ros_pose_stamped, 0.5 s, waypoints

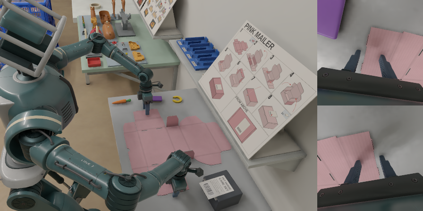R 498 -265 16, 0 12 -99, -1 -99 -12, 48. L 503 236 16, 1 -12 -99, -1 -99 12, 49. Base. Camera 215 -849 981, 24 73 -64, 96 -26 6
right_pose: {position: {x: 0.4983, y: -0.2650, z: 0.0159}, orientation: {x: -0.998, y: 0.004, z: -0.001, w: 0.058}}
right_gripper: {position: 0.0476}
left_pose: {position: {x: 0.5028, y: 0.2365, z: 0.0161}, orientation: {x: 0.998, y: -0.002, z: 0.006, w: 0.060}}
left_gripper: {position: 0.0488}
base: {forward: 0.0000, left: 0.0000, turn_left: 0.000}

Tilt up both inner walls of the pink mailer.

right_pose: {position: {x: 0.4988, y: -0.2474, z: 0.0157}, orientation: {x: -0.999, y: 0.004, z: -0.002, w: 0.039}}
right_gripper: {position: 0.0475}
left_pose: {position: {x: 0.5029, y: 0.2188, z: 0.0157}, orientation: {x: 0.999, y: -0.003, z: 0.005, w: 0.037}}
left_gripper: {position: 0.0486}
base: {forward: 0.0001, left: 0.0000, turn_left: 0.000}
